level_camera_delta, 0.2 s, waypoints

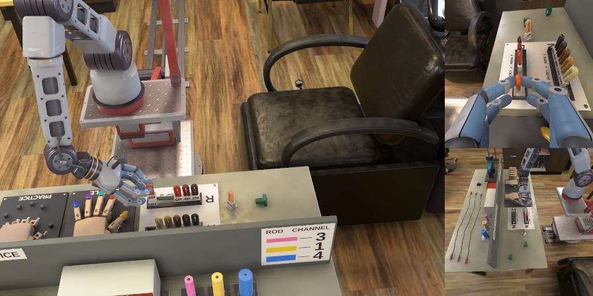R -271 1012 893, 72 69 11, 11 5 -99, 3, tips 18 -10 146, 18 9 144, -18 21 147, -18 -21 146. Camera 1077, -4 69 72, 100 5 0

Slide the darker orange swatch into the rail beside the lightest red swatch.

R500507499500500500497t500511495i500490496m500500500r500500500
